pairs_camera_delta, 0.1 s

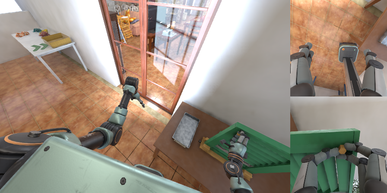R 576 227 593, 62 -60 51, 0 -64 -76, 0, tips 0 -6 127, 12 19 129, -12 0 128. L -83 62 794, 0 64 77, 96 22 -19, 126, tips 0 75 145, 12 -74 147, -12 -74 147. Base. Head 17 50. Camera 980, 0 -64 -77

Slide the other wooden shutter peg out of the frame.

R: position x=-3 y=+2 z=-1 rotation rx=+7.4 ry=-7.3 rz=+6.1 thumb thumb_x=+0 thumb_y=+8 thumb_z=-5 index index_x=+0 index_y=-8 index_z=-2 middle middle_x=+0 middle_y=-6 middle_z=-4 | L: position x=+0 y=+0 z=+0 rotation rx=+0.0 ry=+0.0 rz=+0.0 | base forward=+0 left=+0 turn_left=+0.0
